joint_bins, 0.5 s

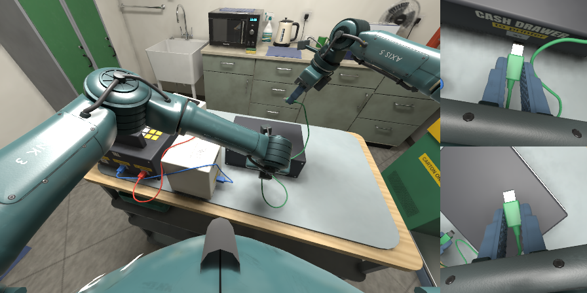R joints 95 41 -86 67 -82 77 -21, 626 -244 254, 26 27 -93, 73 -68 1, 17. L joints 94 -9 -113 87 -117 65 95, 452 -140 99, 49 -12 -87, -23 -97 0, 17. Torso joints 479. Base. Head 0 45. Camera 111 0 540, 71 0 -71, 0 -100 0

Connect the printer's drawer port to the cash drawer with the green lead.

128 128 128 128 128 128 128 21 123 126 125 122 125 125 127 21 128 128 128 128 128 128
